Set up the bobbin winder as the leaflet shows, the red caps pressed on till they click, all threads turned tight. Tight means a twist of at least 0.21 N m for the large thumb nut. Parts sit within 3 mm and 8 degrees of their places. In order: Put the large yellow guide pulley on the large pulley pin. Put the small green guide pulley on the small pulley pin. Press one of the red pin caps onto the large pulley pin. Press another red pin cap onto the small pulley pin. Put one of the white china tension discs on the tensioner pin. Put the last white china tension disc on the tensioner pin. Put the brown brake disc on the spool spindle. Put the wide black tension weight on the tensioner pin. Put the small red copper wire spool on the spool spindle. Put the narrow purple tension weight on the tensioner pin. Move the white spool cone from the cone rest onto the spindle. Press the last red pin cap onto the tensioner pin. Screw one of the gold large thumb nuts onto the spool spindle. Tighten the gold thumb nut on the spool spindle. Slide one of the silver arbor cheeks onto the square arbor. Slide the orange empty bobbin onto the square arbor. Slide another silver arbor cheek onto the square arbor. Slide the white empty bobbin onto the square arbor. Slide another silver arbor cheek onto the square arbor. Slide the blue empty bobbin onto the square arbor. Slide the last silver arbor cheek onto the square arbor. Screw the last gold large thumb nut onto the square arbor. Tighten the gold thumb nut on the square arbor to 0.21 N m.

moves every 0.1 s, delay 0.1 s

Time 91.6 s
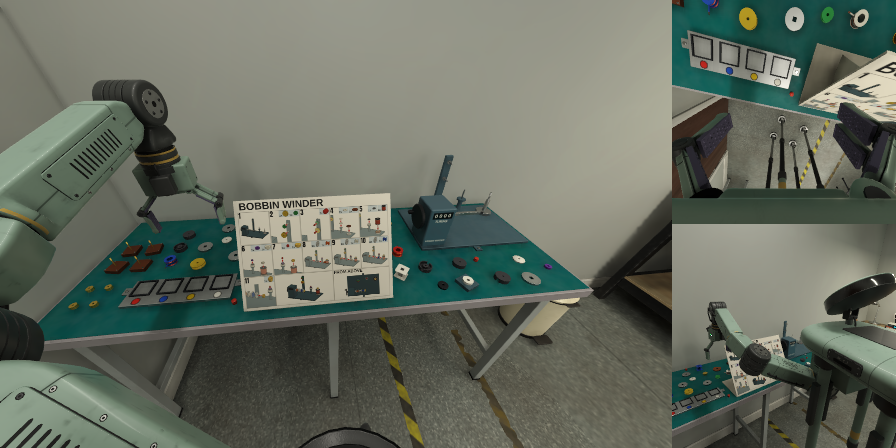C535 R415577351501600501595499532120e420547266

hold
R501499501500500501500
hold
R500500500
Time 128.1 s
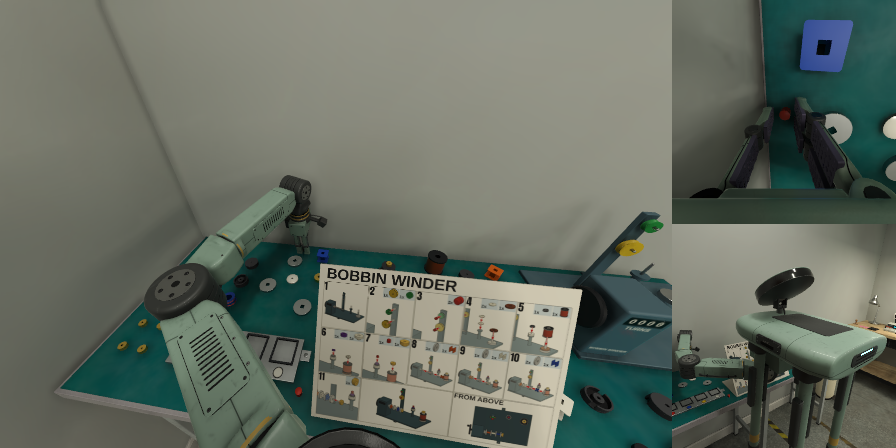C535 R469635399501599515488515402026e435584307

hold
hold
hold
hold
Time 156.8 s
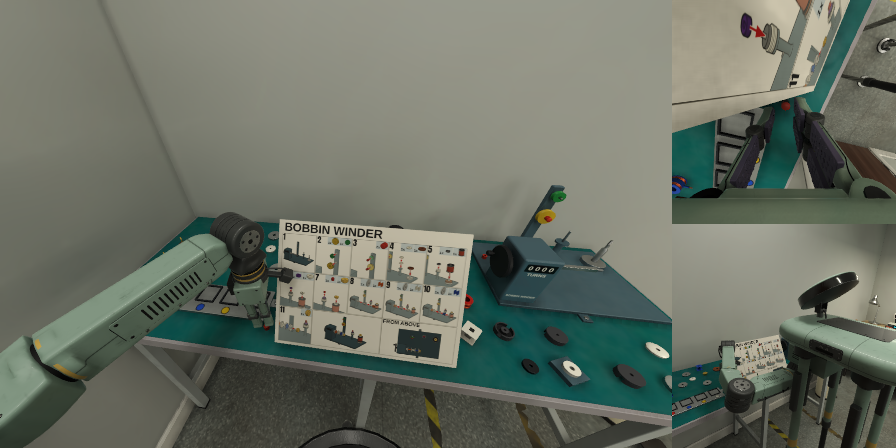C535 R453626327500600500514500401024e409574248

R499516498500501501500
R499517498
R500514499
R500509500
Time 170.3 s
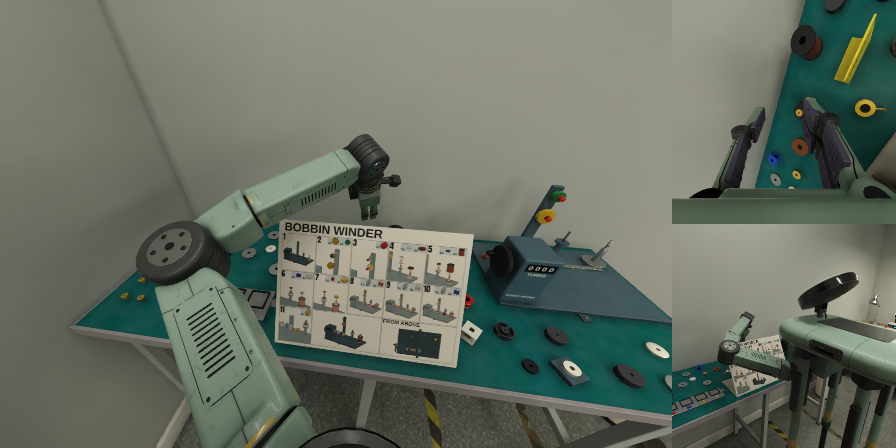C535 R515592395512584553515551415048e439563308

R446515506488500503500
R444516506488499503500
R444517505488499503500
R446517505488499503500
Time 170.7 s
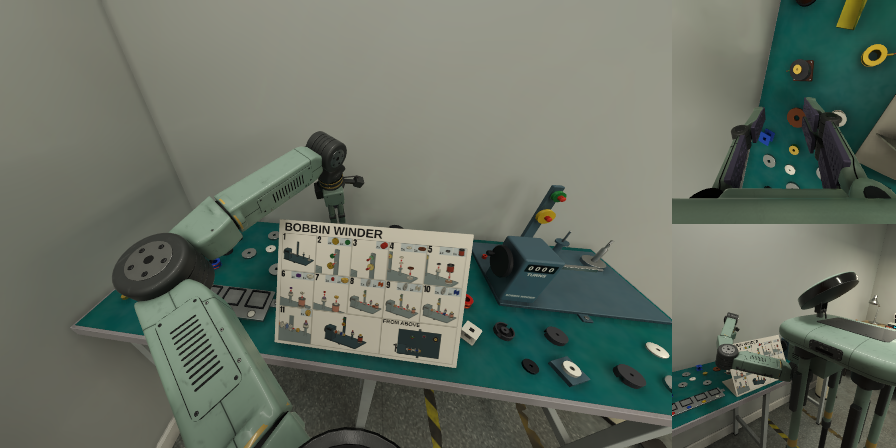C535 R495598397509591540514538409048e435565305

R445518505488500503500
R446518504489500502500
R445519504489499502500
R446519504489499503500
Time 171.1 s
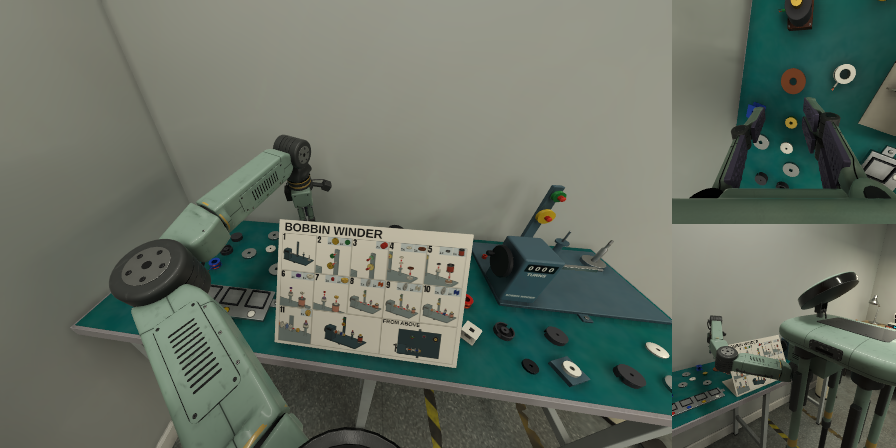C535 R472605399506597524513523404048e434567304

R447520503489499503500
R447520503489499503500
R450521503490499503500
R455527503491500503500
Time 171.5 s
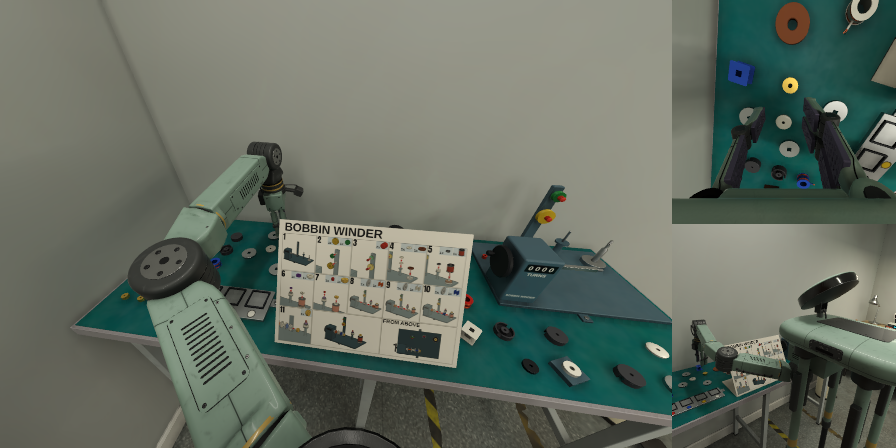C535 R447615401503600506514506401048e438570308

R468529503494500502500
R483526502497500502500
R493520501
hold
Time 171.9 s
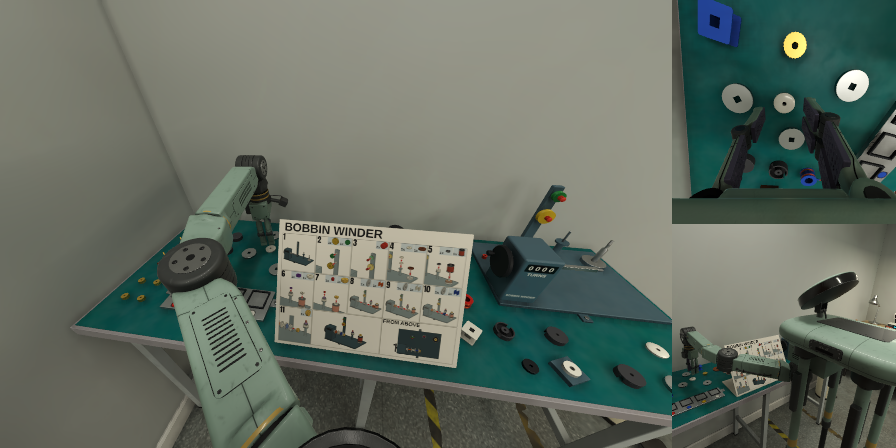C535 R438625401501600500514500401048e441574311

hold
hold
hold
R500507500
R500514500
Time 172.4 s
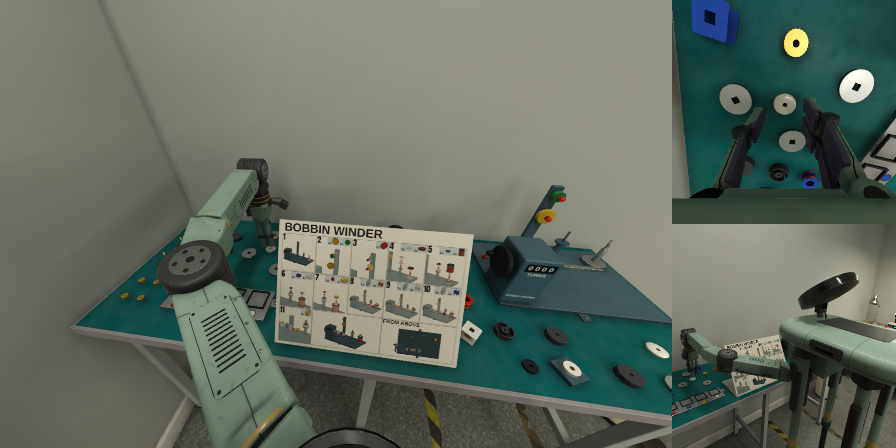C535 R438626401500600500514500401048e440575311

R499519499
R499520499
R500517499
R500511500
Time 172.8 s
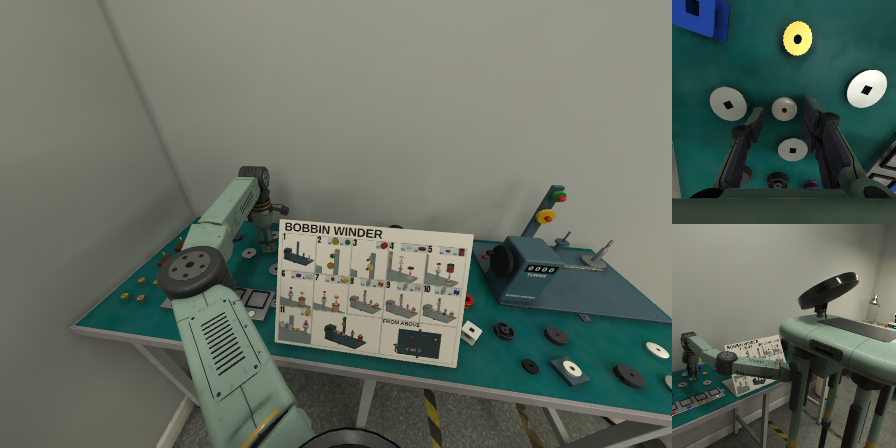C535 R438634401500600500514500401048e439579311

R500505500
hold
R500500500
R500500500500500500480
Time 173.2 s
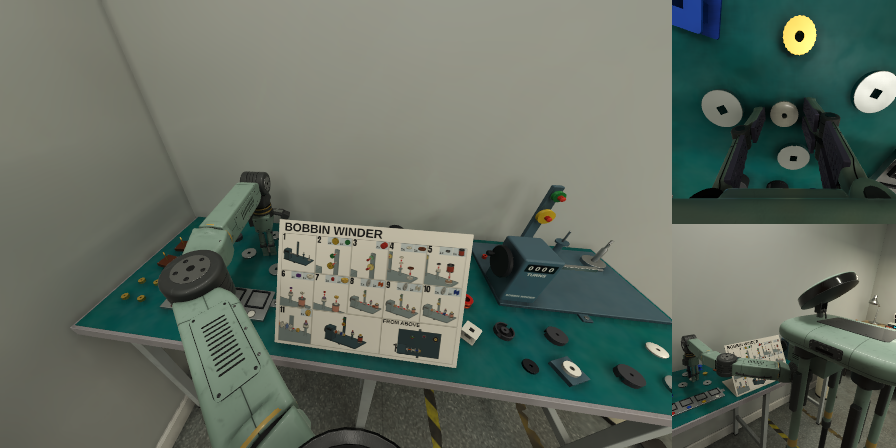C535 R438636401500600500514500401048e439579311

hold
hold
hold
hold
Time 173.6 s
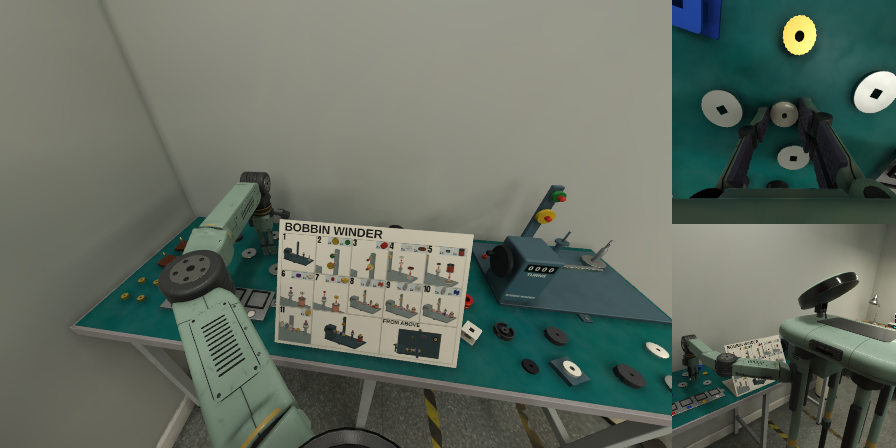C535 R438636401500600500514500401034e439579311

hold
hold
R500500500500500500492
hold
hold
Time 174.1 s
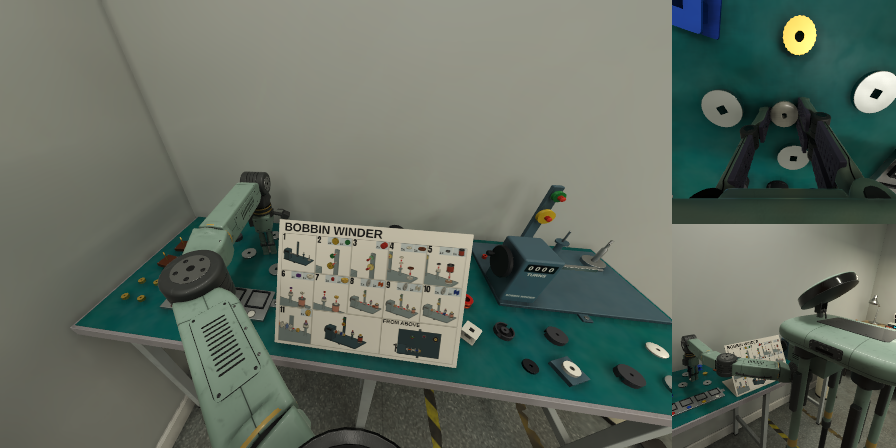C535 R438636401500600500514500401034e439579311

hold
hold
R500491500
R500480500
R501466500
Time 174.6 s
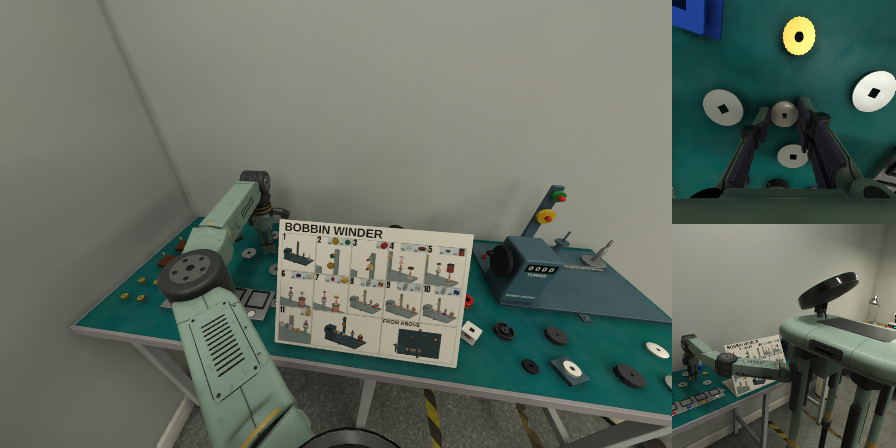C535 R438634401500600500514500401034e439579310

R504458498
R514454495
R526457491
R535463488
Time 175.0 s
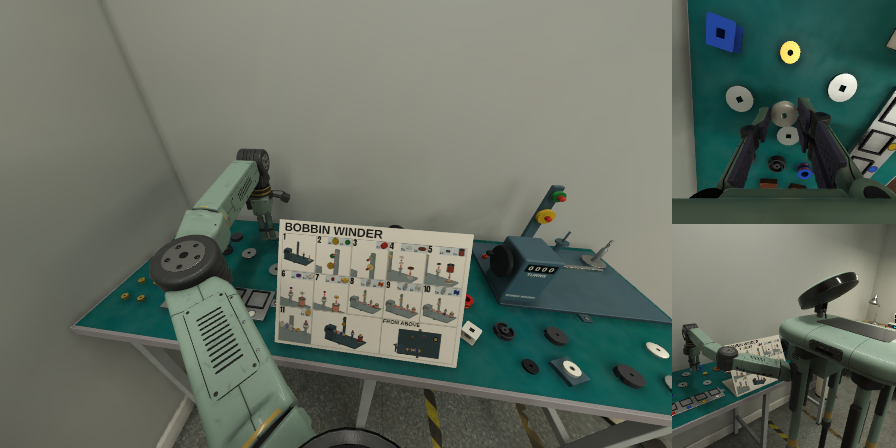C535 R443614399500600501514501401034e440569310

R541469486e498488495
R543472485
R545473485
R542474485
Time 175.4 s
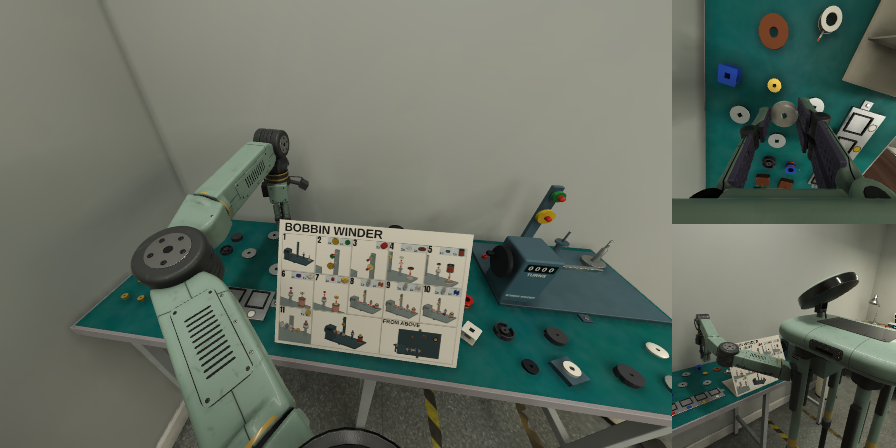C535 R460602393500600501514501401034e439563308

R539476487500501499500e506478497
R529482490e506479497
R519488493
R510494497
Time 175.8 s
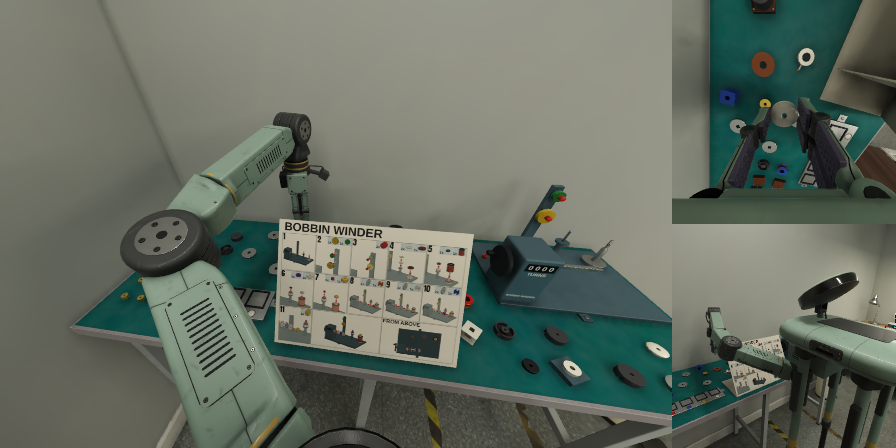C535 R473594389500600501513501401034e441556307

hold
hold
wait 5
B500499500
B501497500
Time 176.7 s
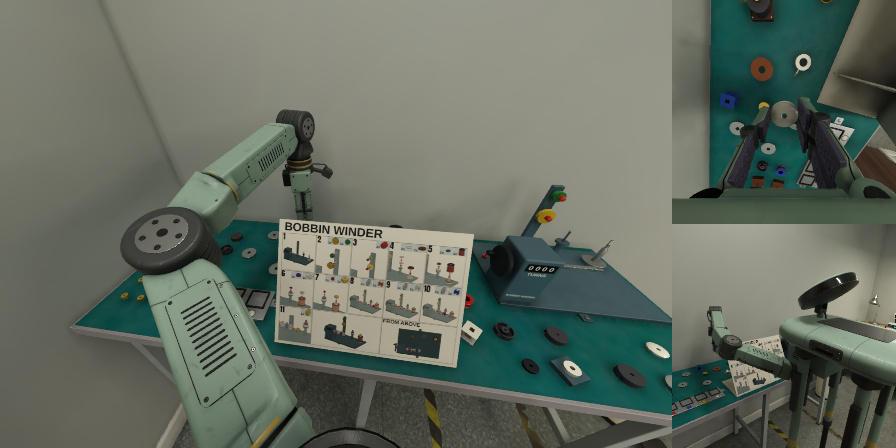C535 R474593388501600501513501401034e441556307

B501493500
R500500501 B502489500
B502485500
R500500500 B503482500
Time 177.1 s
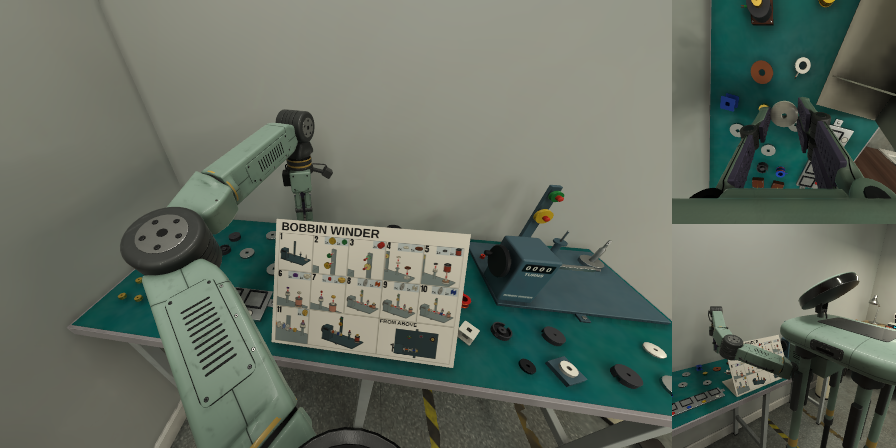C535 R474593388501600501513500401034e441556307

B503478500
B503475500
B504471500
B505469500
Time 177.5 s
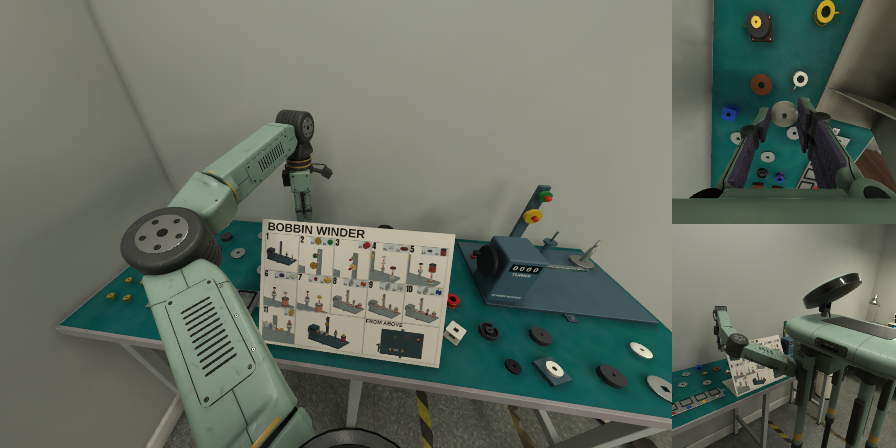C535 R474594388501600501513501401034e441556307

B505466500
B505463500
B505460500
B506458500
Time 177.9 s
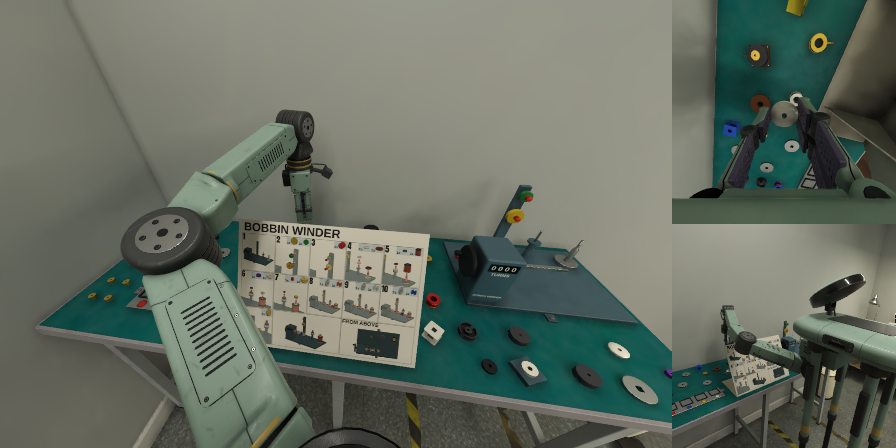C535 R474593388501600501513501401034e444556307

B506458500
B506457500
B506456500
B507453500
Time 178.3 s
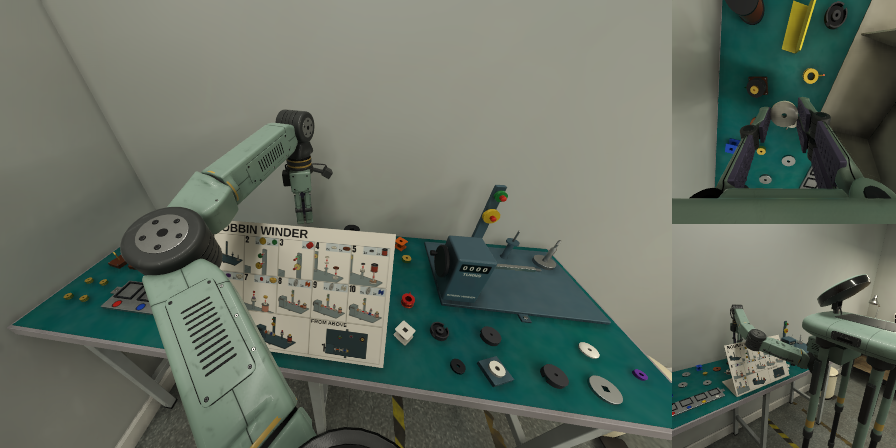C535 R474593388501600501513501401034e444556307

B507452500
B507452500
B506452500
B506453500
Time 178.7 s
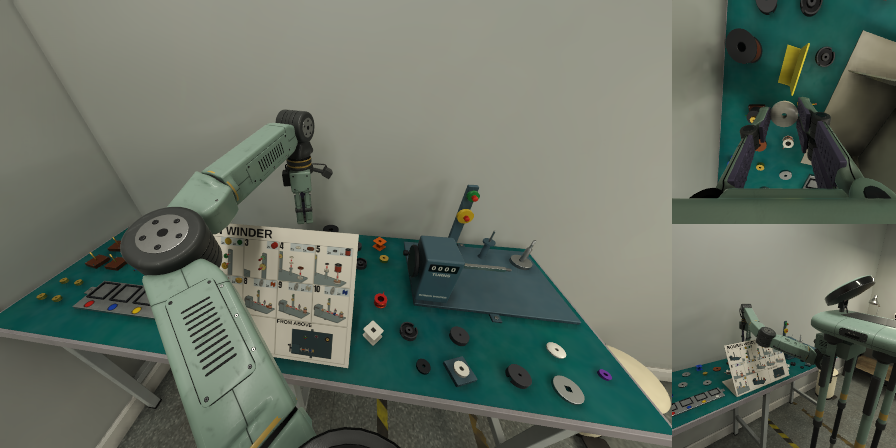C535 R474593388501600501513501401034e444556307

B506455500
B507455500
B507457500
B506459500
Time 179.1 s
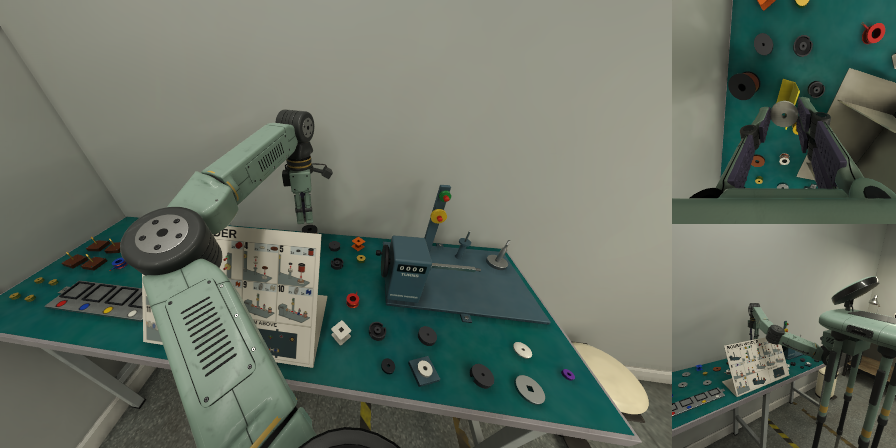C535 R474593388501600501513501401034e441556307

B505461500
B505461500
B505463500
B505467500
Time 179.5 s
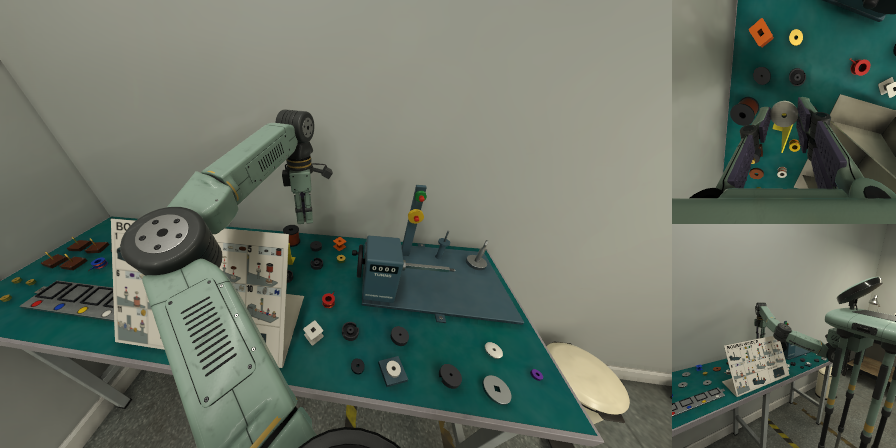C535 R473593388501600501513501401034e443556307

B504470500
B504474500
B503477500
B503480500
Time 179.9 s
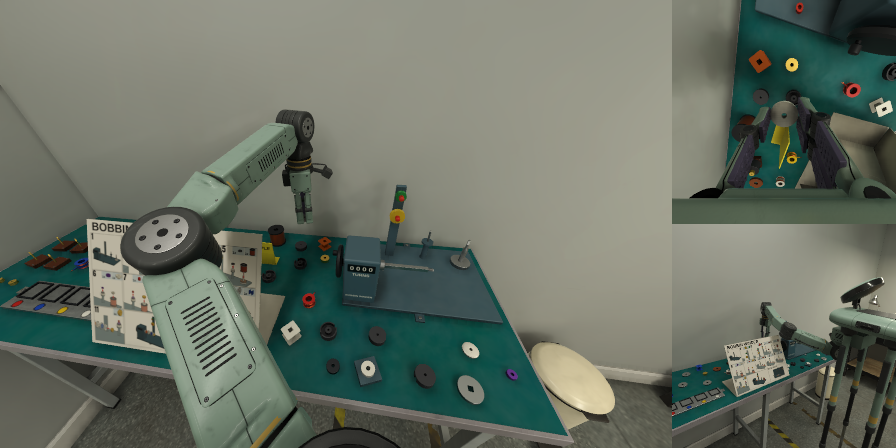C535 R474593389501600501513501401034e442556307

B502483500
B502487500
B501491500
B501495500
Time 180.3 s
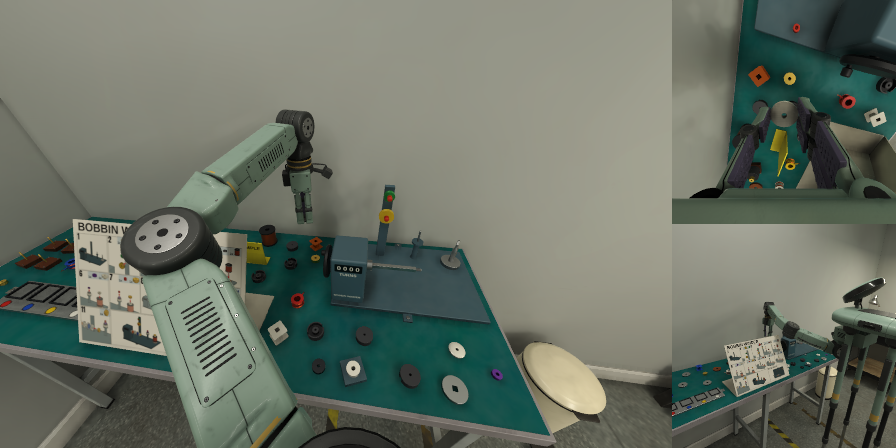C535 R474593388501600501513501401034e442556307

hold
hold
hold
hold
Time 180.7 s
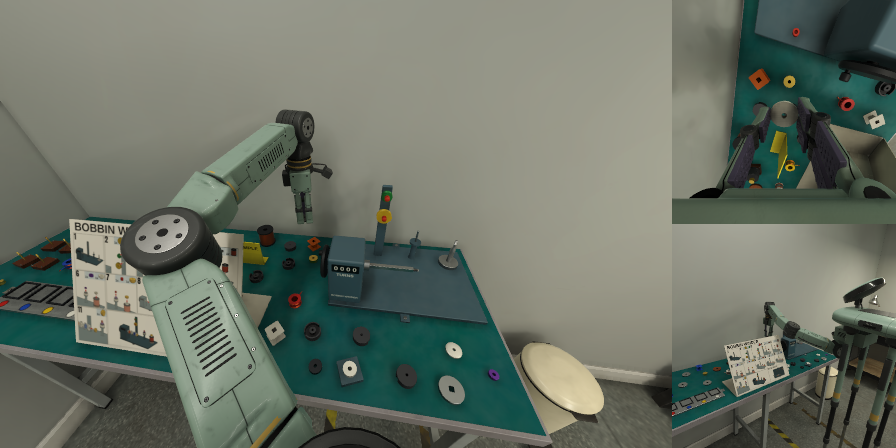C535 R474593388501600501513501401034e441556307

hold
R507498496
R516495491
R527490484
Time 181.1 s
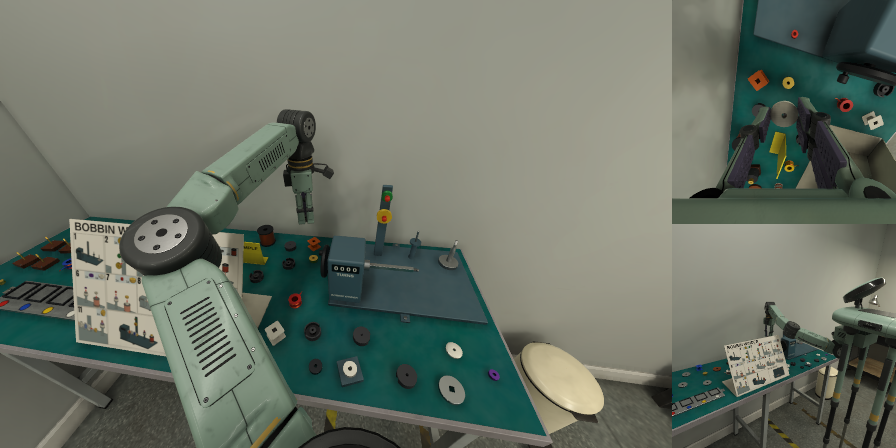C535 R475593387501600501513501401034e441555307

R535487479
R541486476
R544485474
R546486475499501500500
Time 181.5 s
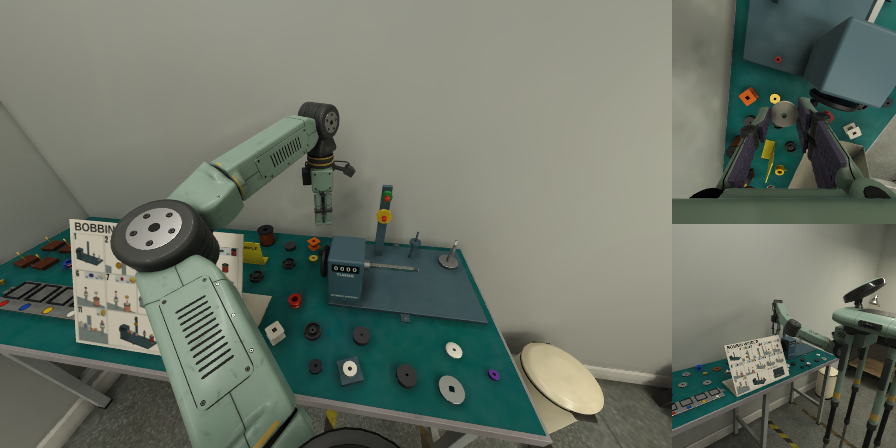C535 R492587377500600501513501401034e442551305

R547487477
R548488480
R549489482
R551490485
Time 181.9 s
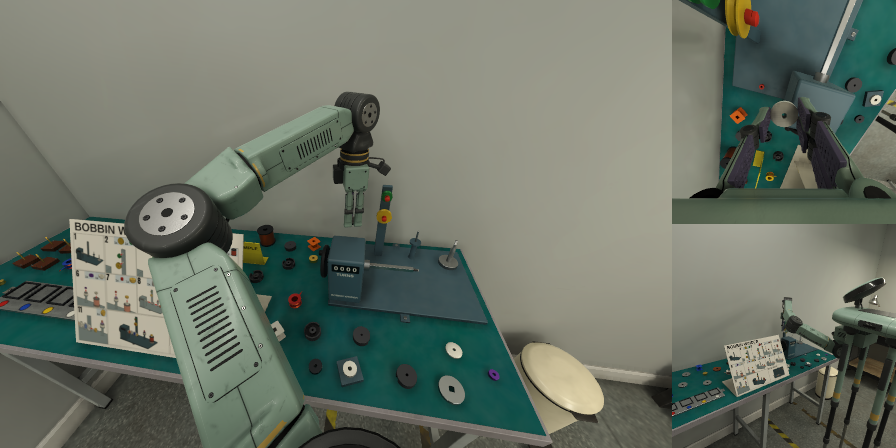C535 R512582369500600500512500401034e450546309

R551493489
R552496496
R553500502
R550506511
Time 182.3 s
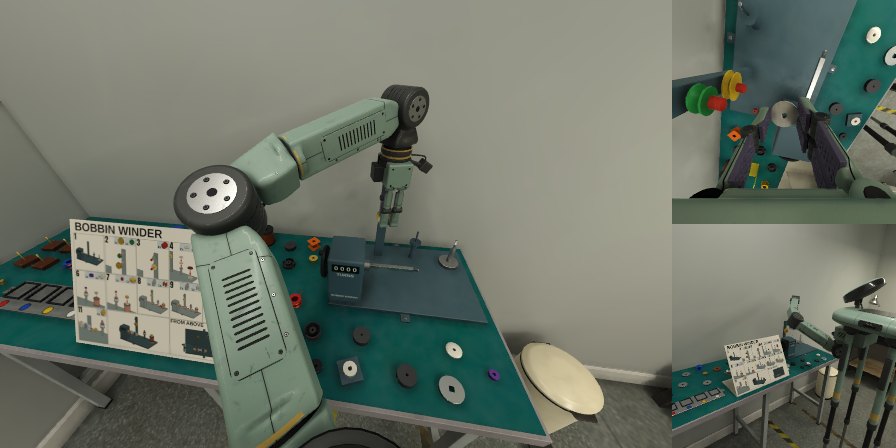C535 R534580366500600500512500401034e463543315

R547510520
R541515529
R536519534
R531520535
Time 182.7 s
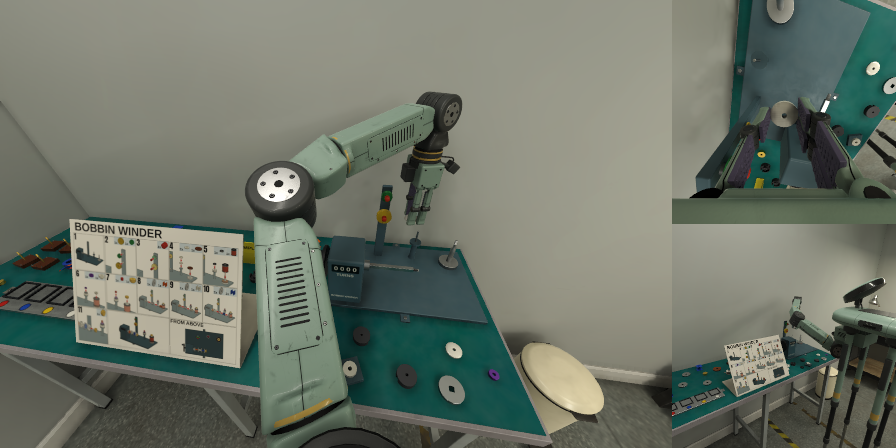C535 R552586376500600499512499401034e482547324

R527518533501500500500
R520514525
R513509517
R505504509
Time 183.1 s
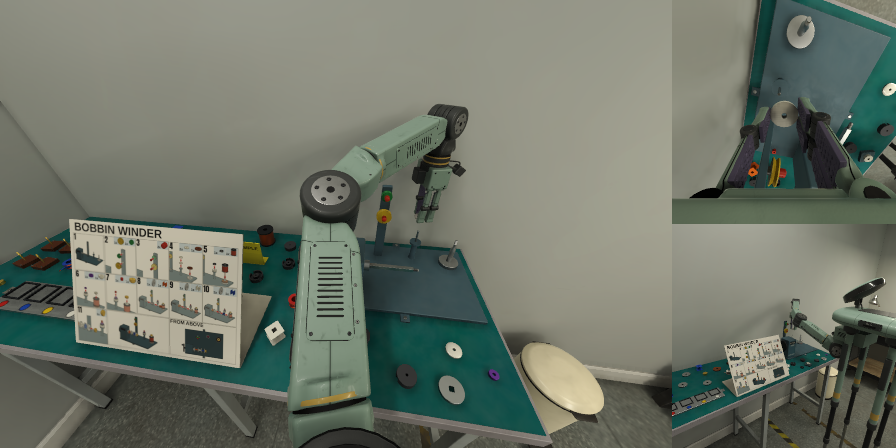C535 R560591386500600499512499401034e494551327

hold
hold
hold
R501508500
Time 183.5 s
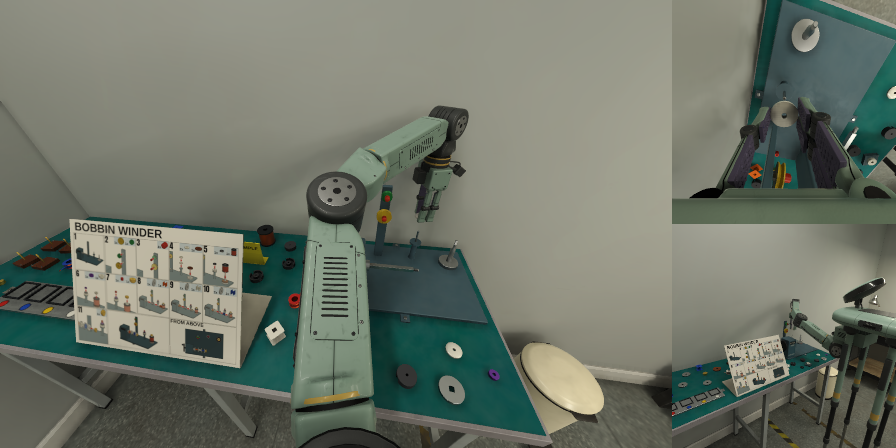C535 R561592388500600500512500401034e497552328

R502517500
R502524501
R501524501
R501519500
